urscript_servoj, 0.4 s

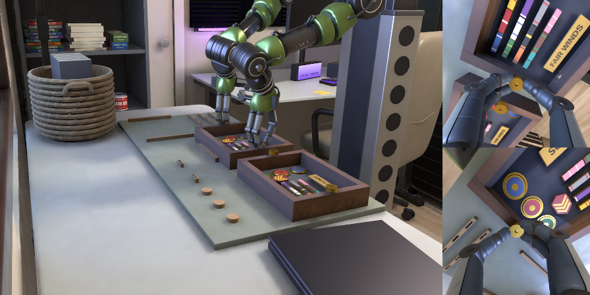R joints -32 16 51 -16 -104 -22, 417 -46 822, 1 0 -100, 56 83 0, 15, tips 0 -18 145, 12 14 146, -12 14 146. L joints 1 6 65 16 -107 23, 409 196 822, 1 -1 -100, -91 -42 -1, 15, tips 0 19 145, 12 -13 146, -12 -13 146. Torso joints 821. Base. Camera 942 1192 1196, -36 -87 -33, -93 38 2
servoj([-0.5591, 0.2798, 0.8937, -0.2768, -1.8151, -0.3902]) # right
rq_move(226) # right
set_thumb([0.000, -0.018, 0.145]) # right
set_index([0.012, 0.014, 0.146]) # right
set_middle([-0.012, 0.014, 0.146]) # right
servoj([0.0151, 0.1057, 1.1312, 0.2794, -1.8655, 0.4039]) # left
rq_move(225) # left
set_thumb([0.000, 0.019, 0.145]) # left
set_index([0.012, -0.013, 0.146]) # left
set_middle([-0.012, -0.013, 0.146]) # left
set_torso([0.821])
set_base([0.000, 0.000, 0.0000])

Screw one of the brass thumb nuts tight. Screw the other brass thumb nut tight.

servoj([-0.4001, 0.2801, 0.8952, 0.2900, -1.8057, 0.4214]) # right
rq_move(254) # right
set_thumb([0.000, -0.010, 0.142]) # right
set_index([0.012, 0.009, 0.144]) # right
set_middle([-0.012, 0.009, 0.144]) # right
servoj([-0.1638, 0.1119, 1.1254, -0.2835, -1.8715, -0.4155]) # left
rq_move(254) # left
set_thumb([0.000, 0.009, 0.141]) # left
set_index([0.012, -0.006, 0.143]) # left
set_middle([-0.012, -0.006, 0.144]) # left
set_base([0.000, 0.000, -0.0002])
